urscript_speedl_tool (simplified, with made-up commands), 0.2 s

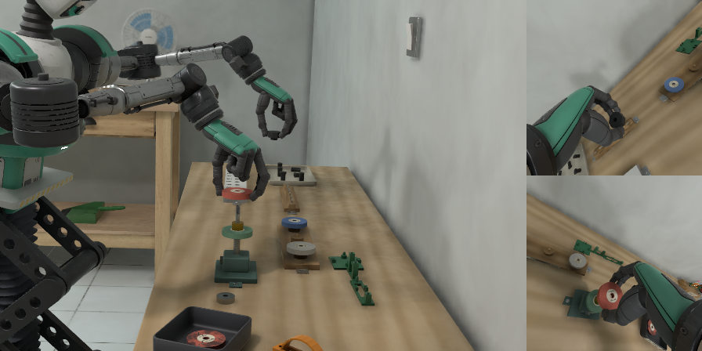R -32 327 1336, 0 100 0, 97 0 -24, 50, tips 15 11 124, 24 77 126, 6 77 126, -10 42 56, -22 42 51. L 40 285 1786, 0 100 0, -99 0 16, 26, tips 15 -24 124, 24 -65 125, 6 -65 126, -10 -43 56, -22 -42 51. Base. Camera 1282, 1 22 98, 100 -4 0

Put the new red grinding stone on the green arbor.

right: speedl(in_tool([-0.006, 0.006, 0.046, 0.00, 0.00, 0.00]), a=5)
right: rq_move(160)
right: set_thumb([0.000, 0.000, 0.000])
right: set_index([0.000, 0.000, 0.000])
right: set_middle([0.000, 0.000, 0.000])
right: set_ring([0.000, 0.000, 0.000])
right: set_little([0.000, 0.000, 0.000])
left: speedl(in_tool([0.000, 0.000, 0.000, 0.00, 0.00, 0.00]), a=5)
left: rq_move(225)
left: set_thumb([0.000, 0.000, 0.000])
left: set_index([0.000, 0.000, 0.000])
left: set_middle([0.000, 0.000, 0.000])
left: set_ring([0.000, 0.000, 0.000])
left: set_little([0.000, 0.000, 0.000])
set_base([0.000, 0.000, 0.00])
